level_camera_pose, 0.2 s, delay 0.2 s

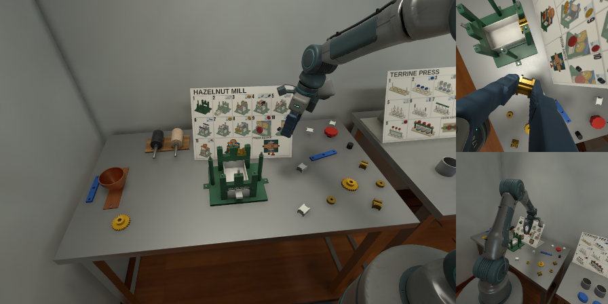R 202 497 661, -19 98 3, 51 7 86, 25. Base. Camera 713, -1 67 74, 100 2 0
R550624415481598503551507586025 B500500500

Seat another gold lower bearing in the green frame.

R526627412479598493522512597000
